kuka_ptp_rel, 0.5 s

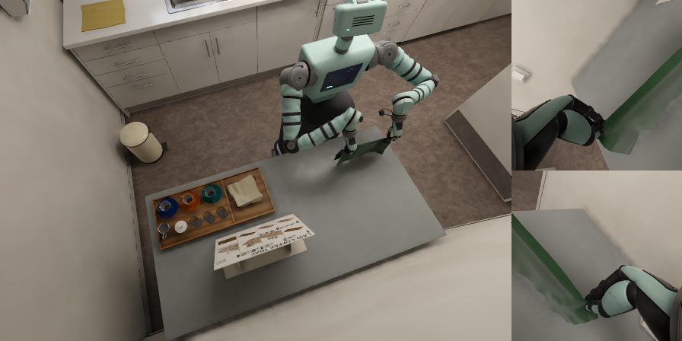R joints 49 26 -49 127 97 -157 143, 373 -48 1006, -13 0 -99, 99 -2 -13, 0, tips 12 32 105, 19 40 105, 7 41 106. L joints 40 58 -39 137 85 -119 109, 377 191 1006, -13 1 -99, -99 1 13, 0, tips 13 -42 101, 19 -48 106, 4 -39 101. Torso joints 321. Base. Camera 757 -658 2066, -38 12 -92, 33 94 -2

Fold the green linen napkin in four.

R: PTP_REL {A1 1.93, A2 1.90, A3 -2.02, A4 1.14, A5 0.72, A6 2.33, A7 1.45}
L: PTP_REL {A1 0.25, A2 0.59, A3 -0.10, A4 1.05, A5 1.16, A6 -0.54, A7 1.23}
